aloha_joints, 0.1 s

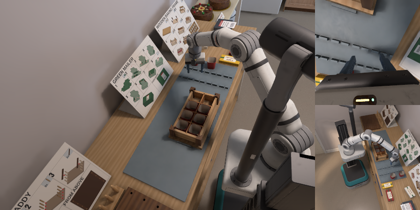R joints -47 44 77 0 58 35, 497 470 98, 0 0 -100, -20 98 0, 69. Torso joints 512. Base. Camera -442 262 1033, 54 30 -79, 30 -94 -15
[-0.821, 0.770, 1.351, -0.001, 1.015, 0.619, 0.63, 0.512, 0.000, 0.000, 0.000]

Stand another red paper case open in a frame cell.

[-0.820, 0.770, 1.352, 0.000, 1.015, 0.618, 0.63, 0.512, 0.038, 0.001, -0.058]
